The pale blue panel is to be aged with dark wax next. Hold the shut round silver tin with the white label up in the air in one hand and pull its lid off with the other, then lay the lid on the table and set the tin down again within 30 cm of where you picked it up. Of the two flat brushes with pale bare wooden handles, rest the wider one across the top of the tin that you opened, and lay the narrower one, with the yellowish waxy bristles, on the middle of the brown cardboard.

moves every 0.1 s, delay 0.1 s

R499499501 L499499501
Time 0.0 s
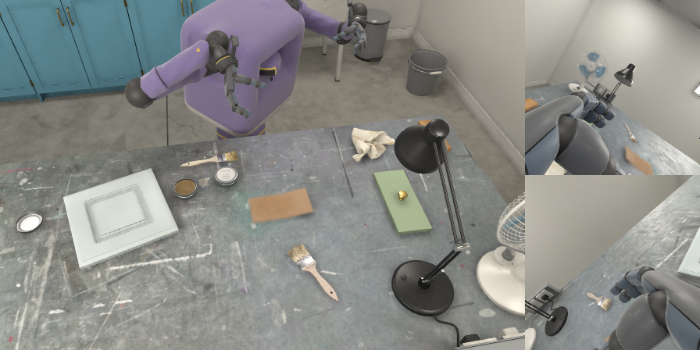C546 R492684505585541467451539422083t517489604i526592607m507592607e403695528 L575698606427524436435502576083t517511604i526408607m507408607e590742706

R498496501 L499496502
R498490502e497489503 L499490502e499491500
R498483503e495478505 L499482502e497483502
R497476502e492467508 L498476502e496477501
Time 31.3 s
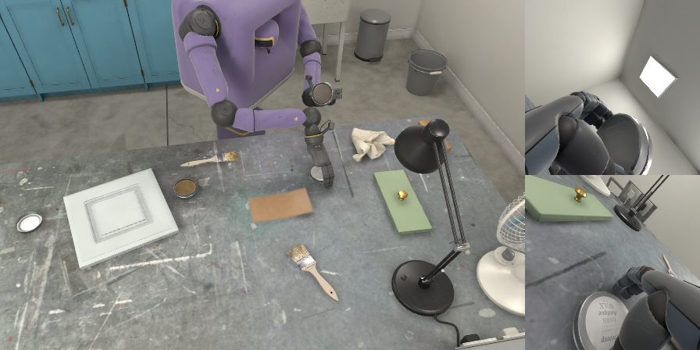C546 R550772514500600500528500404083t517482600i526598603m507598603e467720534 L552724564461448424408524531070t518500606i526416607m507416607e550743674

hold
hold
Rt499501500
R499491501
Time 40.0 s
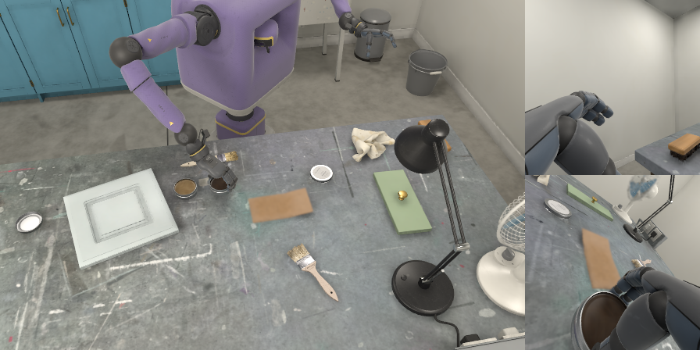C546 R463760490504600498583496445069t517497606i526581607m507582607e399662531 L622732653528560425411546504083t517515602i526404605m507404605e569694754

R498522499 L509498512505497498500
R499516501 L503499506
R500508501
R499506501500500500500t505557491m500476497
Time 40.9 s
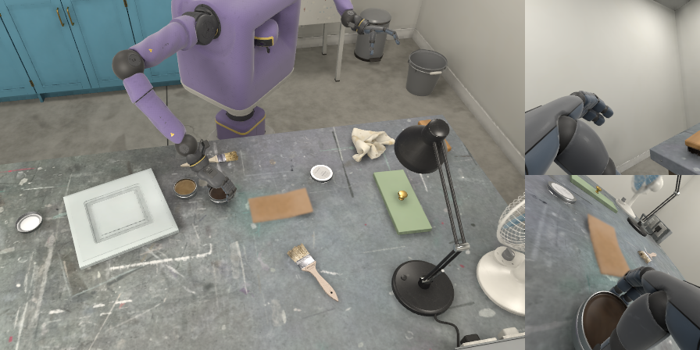C546 R462768489502600498583497445069t516497606i526582607m507582607e399672530 L626732657532564430412548504083t517515602i526404605m507404605e569691755

L498498499
hold
hold
R499499501500500500500
hold
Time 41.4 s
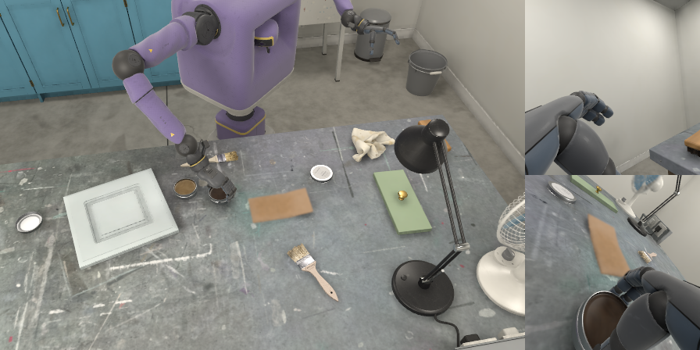C546 R462768489502600498583497445069t516497606i526582607m507582607e399672530 L625732657532564430412548504083t517515602i526404605m507404605e569691755

hold
hold
hold
R499499501500500500500
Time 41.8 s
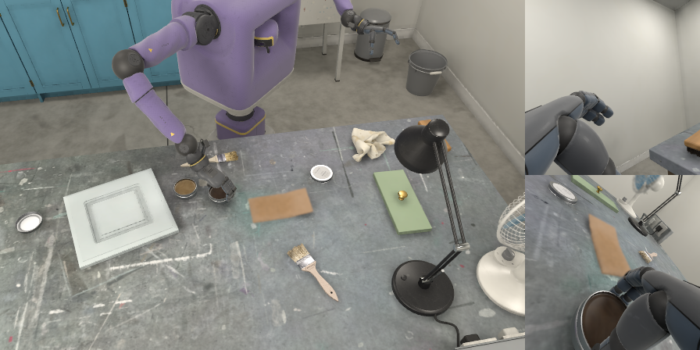C546 R462768489502600498584497445069t517497606i526582607m507582607e399672530 L625732656532564430412548504083t517515602i526404605m507404605e569691755

hold
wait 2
R499500500t503538499i500471495m500484499
R500503499500500499500t500509501i500493500m500496500
R500505499500500498500t500499500i500502500m500502500
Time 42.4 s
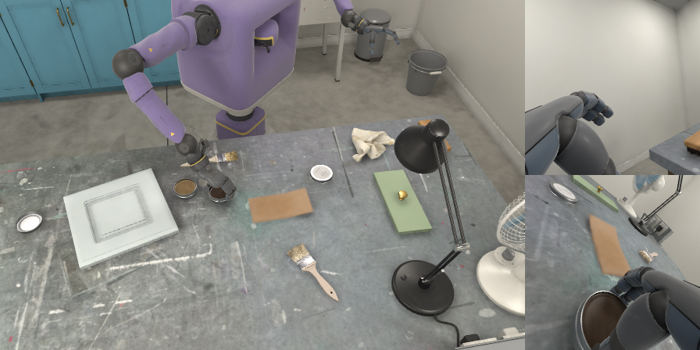C546 R462768490502600498584498445070t517496606i526582607m507582607e399672530 L625732656532564430412548504083t517515602i526404605m507404605e569691755

R499504499t500498499i500504500m500504500
Rt500496499i500509500m500509500
Rt500491495i500513498m500512498
Rt500490495i500510498m500509498
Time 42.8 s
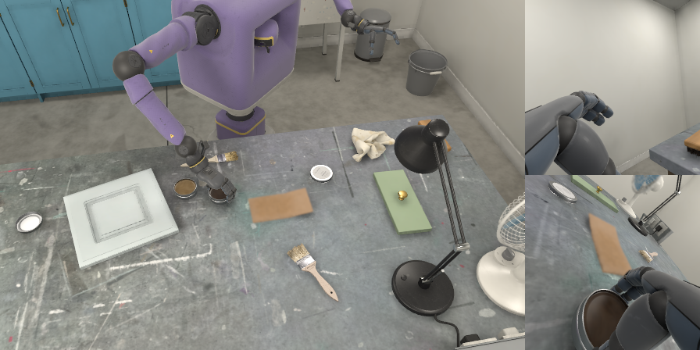C546 R462770489503600498584497445078t517492605i526586607m507586607e399673530 L625732656532564430412548504083t517515602i526404605m507404605e569691755

Rt500494497i500505499m500504499
R500495501t499500501i500501500
R499485501499501500500
R500474500
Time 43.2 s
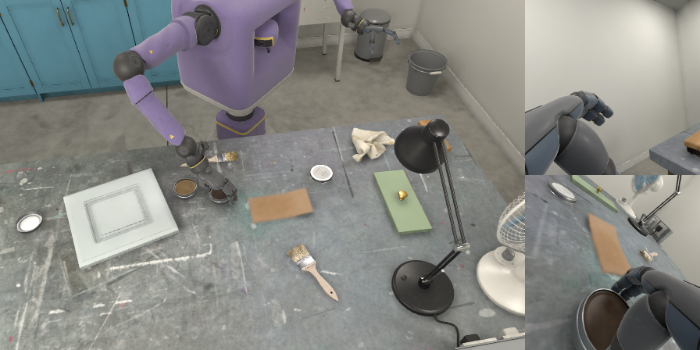C546 R462769489503600498584496445083t517484602i526595605m507595605e399673530 L625732656532564430412548504083t517515602i526404605m507404605e569691755

R503464496
R506465494501502499500 L500499501
R510476493501507497500
R511487491500511495500
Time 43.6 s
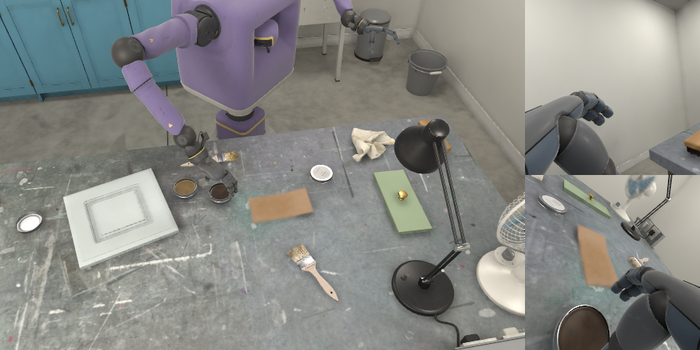C546 R464756487504600498582496443083t516486603i526595605m507595605e402660530 L625732656532564430412548504083t517515602i526404605m507404605e569691755

R514492487500513493500
R518492482500515493500
R521492480500516493500
R522492480500516493500
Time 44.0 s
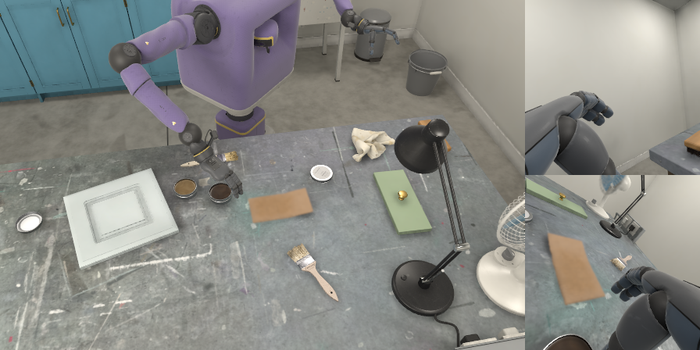C546 R470752481512599497569489429083t516486603i526595605m507595605e398668532 L625731656532564430412548504083t517515602i526404605m507404605e569691755

R521492480500516492500
R521491480500516492500
R521491479500517492500
R521492480500516493500
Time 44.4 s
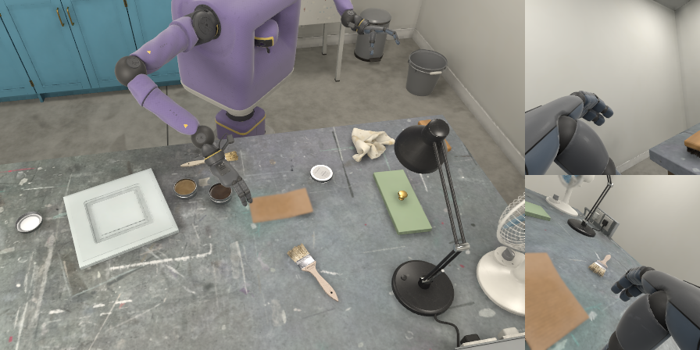C546 R480749472522597493549483414083t516486603i526595605m507595605e401678529 L625732656532564430412548504083t517515602i526404605m507404605e569691755

R520492481500516493500
R519492481500515493500
R518493483500514494500
R516494486500512495500
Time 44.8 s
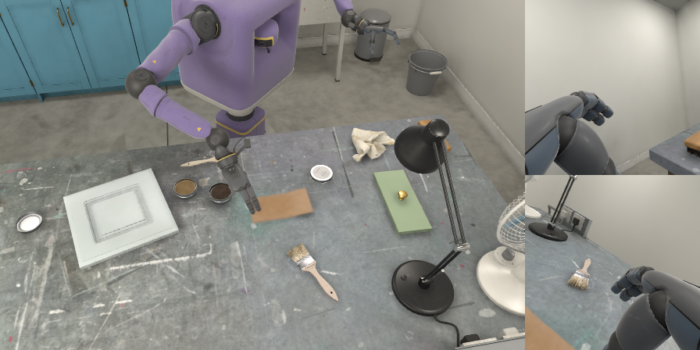C546 R489746463530594487525479405083t516486603i526595605m507595605e407687526 L626732656532564430412548504083t517515602i526404605m507404605e569691755

R513494489500510495500
R509495491500508496500
R505496494499505498500
hold
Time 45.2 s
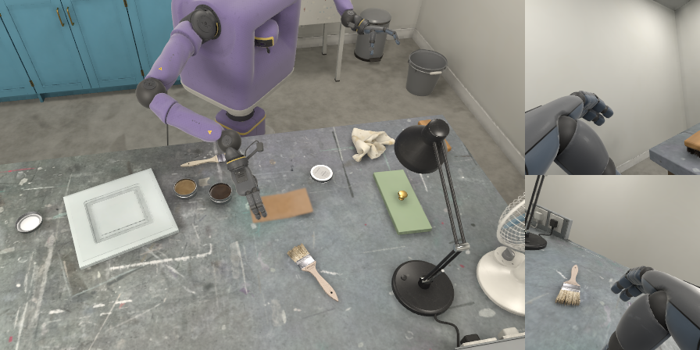C546 R495744457534592483509479403083t516486603i526595605m507595605e413693524 L626732656532564430412548504083t517515602i526404605m507404605e569691755

R500499501
hold
hold
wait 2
R499498501 L499500501
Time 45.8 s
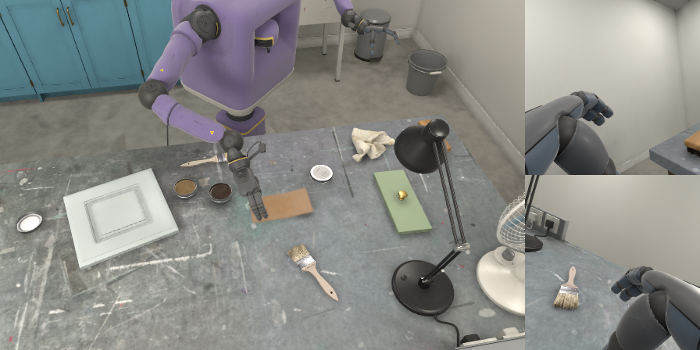C546 R496744456535592481506478403083t516486603i526595605m507595605e414694524 L625732656532564430412548504083t517515602i526404605m507404605e569691755

Re500503500 L499502501e501505499
L499505501
Re499505499 L499506501e501508499
L500507501e501510499
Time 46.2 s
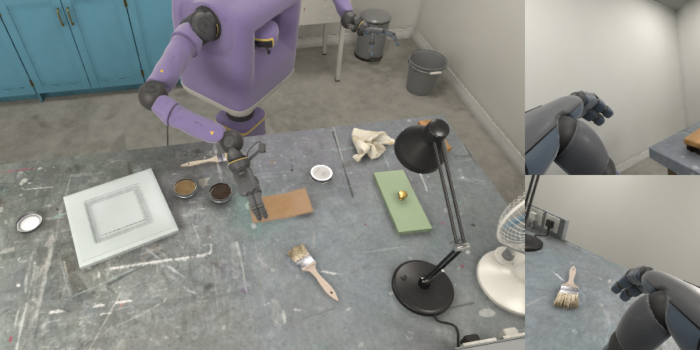C546 R496744456535592481506478403083t516486603i526595605m507595605e414695524 L625733656532564430412548504083t517515602i526404605m507404605e569692755

R499498501e499507499 L499510501e502511499
Re499507499 L499510501e502511499
Re499508499 L499513501e502513499
Re499509499 L499514501e502515499
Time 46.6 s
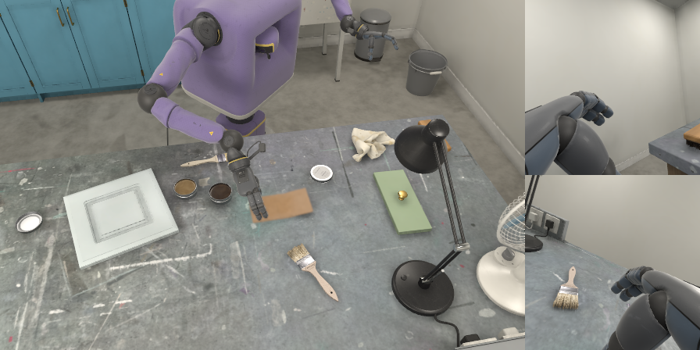C546 R496744456535592481506478403083t516486603i526595605m507595605e413697524 L625738656532564430412548504083t517515602i526404605m507404605e569696755

Re499510499 L500515501e502516499
Re499511499 L500517501e503517498
Re499511498 L499518501e503517498
Re499512498 L499519501e503518499
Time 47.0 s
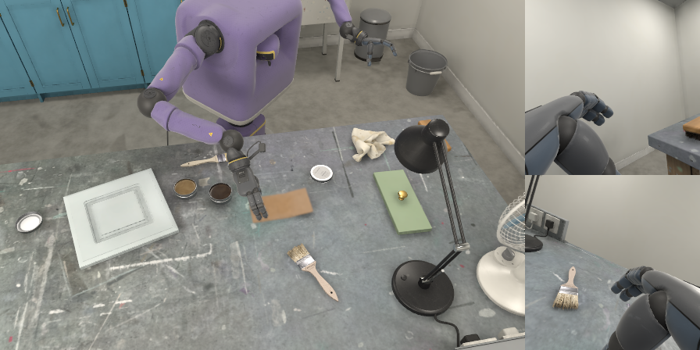C546 R496744456535592481506478403083t516486603i526595605m507595605e412701523 L626745656532564430412548504083t517515602i526404605m507404605e570703755

Re499513498 L499520501e503519498
Re499513499 L499520501e504519498
Re500514499 L499521501e504518498
Re500514499 L500522501e504519498
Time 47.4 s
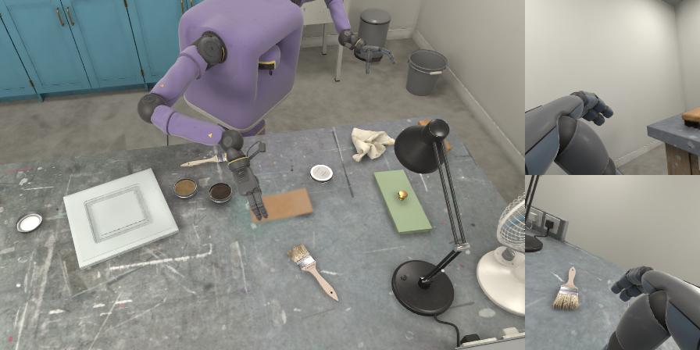C546 R496744456535592481506478403083t516486603i526595605m507595605e411706523 L626756656532564430412548504083t517515602i526404605m507404605e571710754

Re500514498 L500522501e504519498
Re501515498 L499522501501500500500e504519498
Re501516498 L499521501e504518498
Re501516498 L499521501e505517497
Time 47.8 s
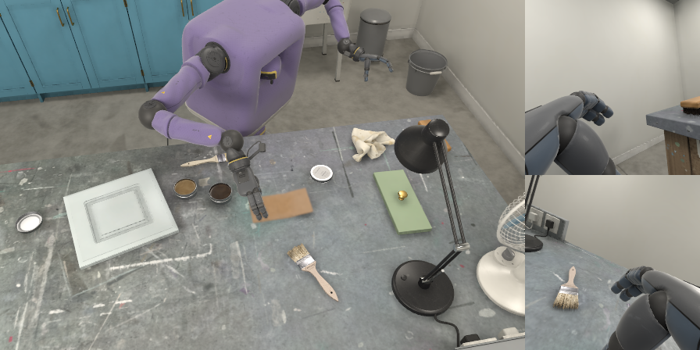C546 R496744456535592482506478403083t516486603i526595605m507595605e411712522 L626766656532565431412548505083t517515602i526404605m507404605e573718754

Re502516498 L499521501e505517497
Re502516498 L499520500e505516497
Re503516498 L499520501e505516497
Re503516498 L500518501e505514497
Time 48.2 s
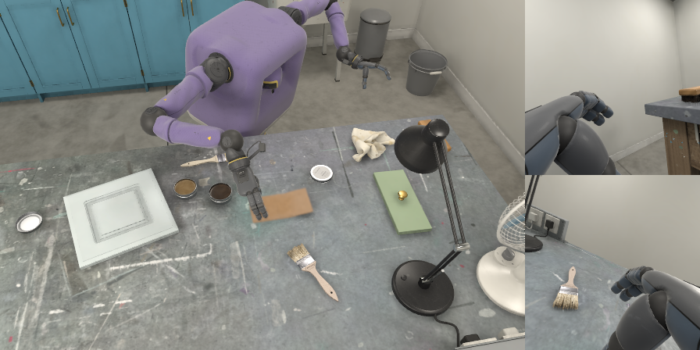C546 R496744456535592482506478403083t516486603i526595605m507595605e411718522 L626775656532565431412548505083t517515602i526404605m507404605e575725753

Re503516497 L499518501e505513497
R499499500e504516497 L499515501e505512497
Re504515497 L499514501e505511497
Re504513497 L499513501e505510497
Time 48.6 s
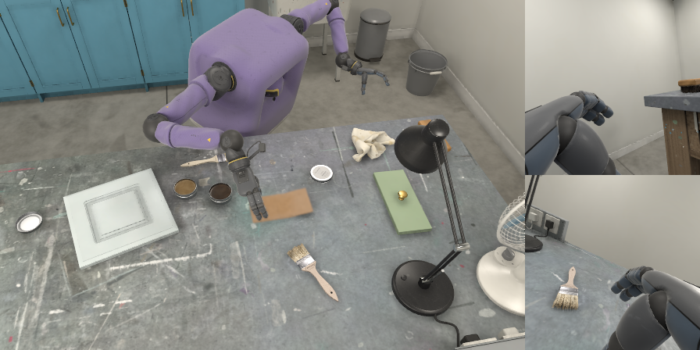C546 R496744456535592482506478403083t516486603i526595605m507595605e412724521 L626783656532565431413548505083t517515602i526404605m507404605e577730751

R499500501e504512498 L499512501e504510497
Re503511498 L500510501e504509497
Re504510498 L499508501e503508497
L499507501e502506499
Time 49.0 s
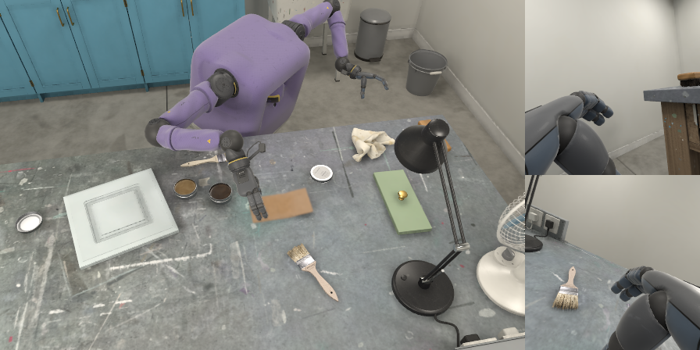C546 R496744456535592482506478403083t516486603i526595605m507595605e413729520 L626788656532565431412548505083t517515602i526404605m507404605e579733750

R500499501 L499504501e502505498
L499503501e501504499
L499501501499500500500e501504500
Le500503500
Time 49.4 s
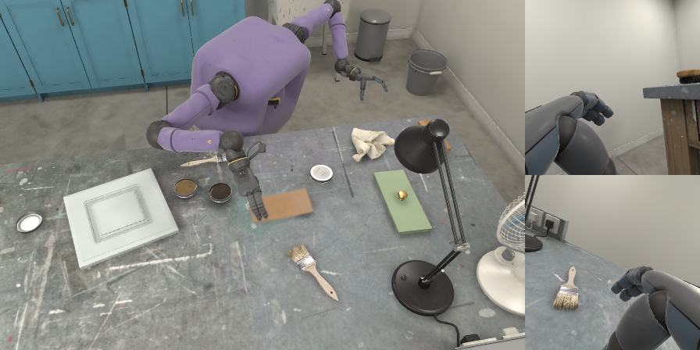C546 R496744456535592482506478403083t516486603i526595605m507595605e413731520 L625790656532565431413548505083t517515602i526404605m507404605e580734750

hold
L500499501
hold
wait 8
Re502498501
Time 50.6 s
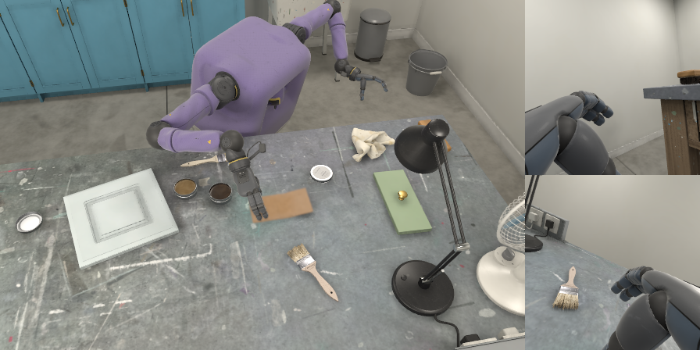C546 R496744456535592482506478403083t516486603i526595605m507595605e414731520 L625790656532564430412548504083t517515602i526404605m507404605e580734750

hold
Re500494501
Re499489502
R498499501e500487502
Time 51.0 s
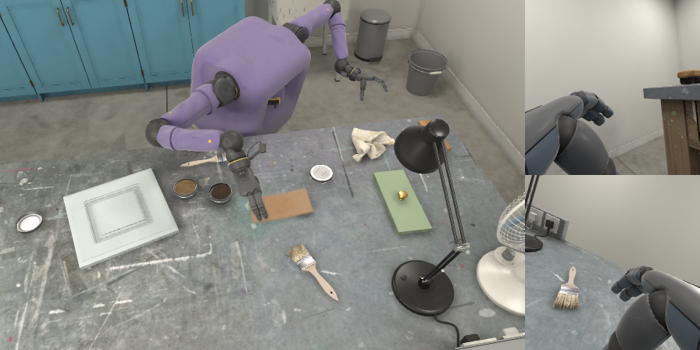C546 R496744456535592482506478403083t516486603i526595605m507595605e413729520 L625790656532564430412548504083t517515602i526404605m507404605e580734750

Re498485504
Re499479505
Re501475506
Re502473507
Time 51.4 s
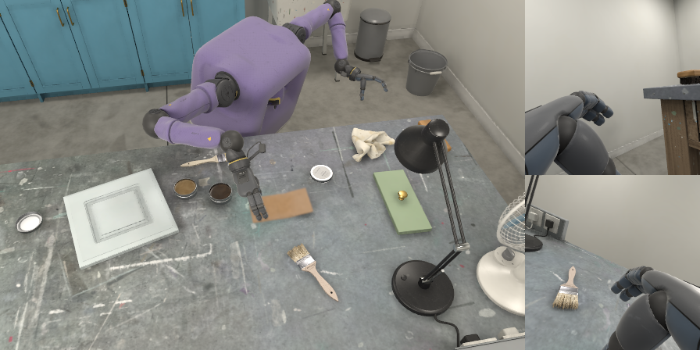C546 R496744456535592482506478403083t516486603i526595605m507595605e412721522 L625790656532564430412548504083t517515602i526404605m507404605e580734750

Re505471507
R499499501e506470508
Re508471508
hold
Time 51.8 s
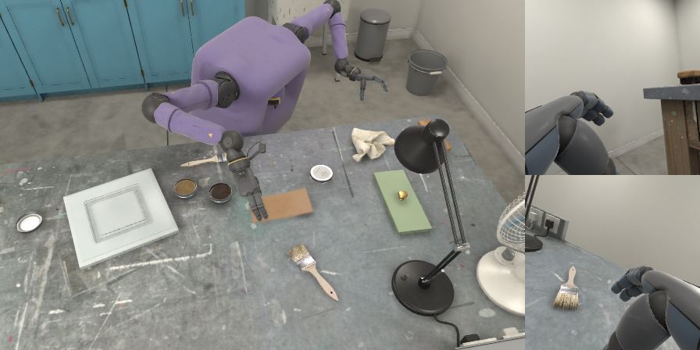C546 R496744456535592481506478403083t516486603i526595605m507595605e413708526 L625790656532564430413548504083t517515602i526404605m507404605e580734750

R499499501
Re502498500
hold
hold
